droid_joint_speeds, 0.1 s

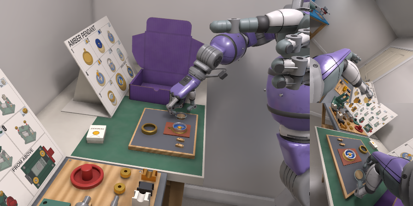R joints 45 62 -53 114 48 -48 21, 432 -207 29, 0 0 -100, 87 49 0, 30, tips 16 16 107, 16 78 107, 7 43 74, -10 40 66. L joints 49 12 -8 139 -56 -98 102, 434 349 458, 93 36 -2, 36 -93 -3, 96, tips 15 12 123, 21 -106 124, 4 -106 125, -13 -107 122. Torso joints 511. Base. Camera 536 660 540, -1 -88 -48, -100 -2 5

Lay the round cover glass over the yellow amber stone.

[-0.02, -0.06, -0.02, -0.10, -0.03, 0.06, -0.04, 0.69, 0.000, 0.000, 0.000, 0.000, 0.000, 0.000, 0.000, 0.000, 0.000, 0.000, 0.000, 0.000, 0.00, 0.00, 0.00, 0.00, 0.00, 0.00, 0.00, 0.00, 0.000, 0.000, 0.000, 0.000, 0.000, 0.000, 0.000, 0.000, 0.000, 0.000, 0.000, 0.000, 0.000, 0.000, 0.000, 0.00]
